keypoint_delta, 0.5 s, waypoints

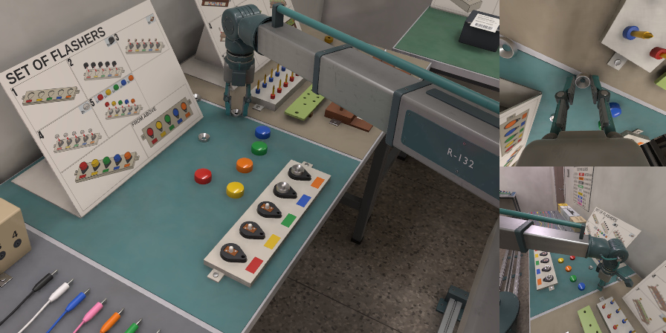R 17 753 1145, 0 100 0, 100 0 0, 27. Camera 771, 4 63 77, 100 -6 0

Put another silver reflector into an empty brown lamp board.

R500495500511501500488501500
